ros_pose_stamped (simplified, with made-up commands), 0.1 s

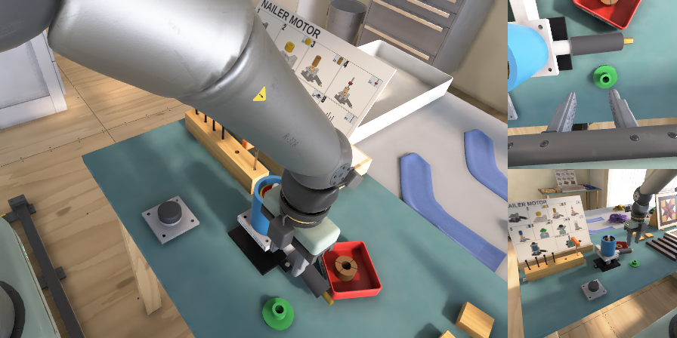R 472 -162 967, -1 0 -100, 0 -100 0, 44. Camera 200 -342 1474, 49 51 -71, 78 -62 9
pose: {position: {x: 0.4722, y: -0.1624, z: 0.9673}, orientation: {x: -1.000, y: 0.000, z: 0.003, w: 0.002}}
gripper: {position: 0.0439}

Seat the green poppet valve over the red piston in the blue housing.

pose: {position: {x: 0.4601, y: -0.1812, z: 0.9224}, orientation: {x: -1.000, y: 0.000, z: 0.004, w: 0.001}}
